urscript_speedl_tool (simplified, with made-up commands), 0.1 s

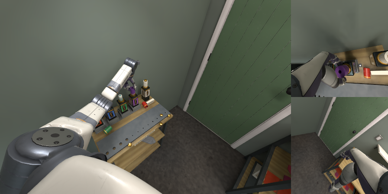R 586 373 -4, 0 100 0, 53 0 85, 96, tips 15 -12 123, 21 106 124, 4 106 125, -13 107 122, -28 104 102. L -109 529 643, 34 93 -16, 83 -38 -40, 41, tips 15 -18 125, 23 -74 126, 6 -74 126, -10 -40 66, -22 -39 59. Base. Head 32 44. Camera 765, 0 69 72, 100 0 0

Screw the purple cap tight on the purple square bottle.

right: speedl(in_tool([0.000, 0.000, 0.000, 0.00, 0.00, 0.00]), a=5)
right: rq_move(0)
right: set_thumb([0.000, 0.000, 0.000])
right: set_index([0.000, 0.000, 0.000])
right: set_middle([0.000, 0.000, 0.000])
right: set_ring([0.000, 0.000, 0.000])
right: set_little([0.000, 0.000, 0.000])
left: speedl(in_tool([-0.006, 0.003, 0.001, 0.02, -0.03, 0.04]), a=5)
left: rq_move(157)
left: set_thumb([0.000, 0.000, 0.000])
left: set_index([0.000, 0.012, 0.000])
left: set_middle([0.000, 0.014, 0.000])
left: set_ring([0.000, 0.000, 0.000])
left: set_little([0.000, 0.000, 0.000])
set_base([0.000, 0.000, 0.00])
set_head([0.00, 0.00])
